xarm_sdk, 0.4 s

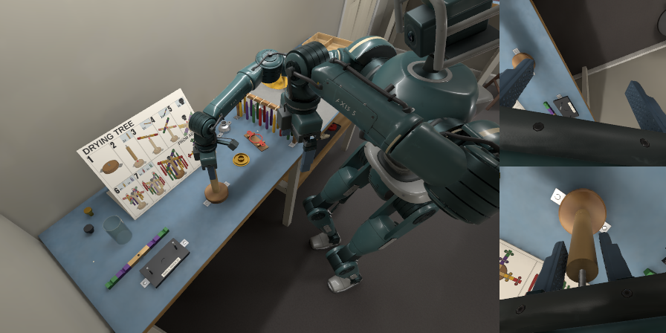R 603 -128 139, 0 0 -100, 12 99 0, 39. L 409 79 397, 0 0 -100, 0 100 0, 110. Base. Camera 614 477 851, -15 -63 -76, -96 27 -3
right.set_servo_cartesian([603.3, -127.6, 138.9, -179.9, 0.3, 173.1])
right.set_gripper_position(299)
left.set_servo_cartesian([409.0, 78.8, 397.3, -180.0, 0.0, -180.0])
left.set_gripper_position(850)
base.move(0.0, 0.0, 0.0)

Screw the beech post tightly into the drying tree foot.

right.set_servo_cartesian([603.2, -127.5, 139.0, -179.9, 0.3, 172.8])
right.set_gripper_position(0)
base.move(-0.2, 0.1, 0.0)
